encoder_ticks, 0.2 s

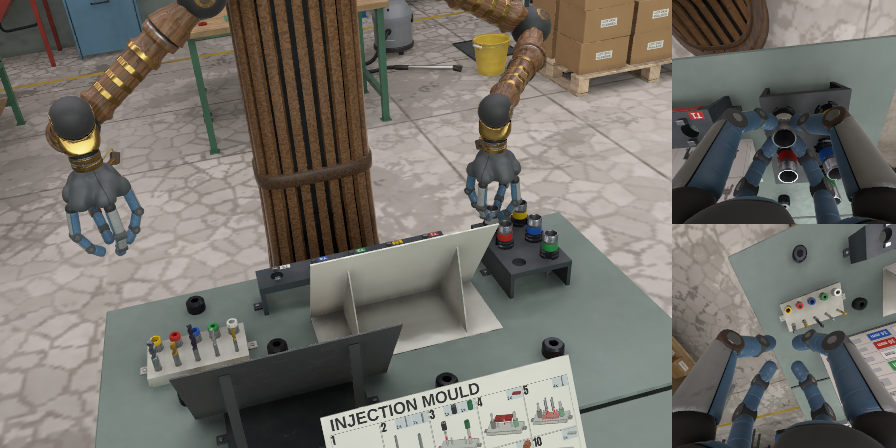R joints 86 54 -75 114 60 -115 -9, 526 -530 1156, 0 1 -100, 90 43 1, 40, tips 0 -30 179, 30 0 179, 0 30 179, -30 0 179. L joints 95 63 -123 126 49 -83 -8, 406 379 952, 0 0 -100, -64 77 0, 28, tips 0 25 177, 25 0 177, -1 -23 176, -23 0 176. Torso joints 560. Base. Camera 1788 -272 1884, -84 14 -53, 23 97 -10
3027,2659,1193,3347,2730,739,1946,40,0,-30,179,30,0,179,0,30,179,-30,0,179,3126,2762,648,3484,2602,1103,1960,28,0,25,177,25,0,177,-1,-23,176,-23,0,176,560,0,0,2048

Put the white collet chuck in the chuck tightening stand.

3028,2658,1192,3347,2729,739,1946,40,0,-29,178,30,0,179,0,30,179,-30,0,179,3125,2774,668,3508,2622,1084,1968,13,0,11,169,3,0,165,0,-3,165,-3,0,165,560,0,0,2048
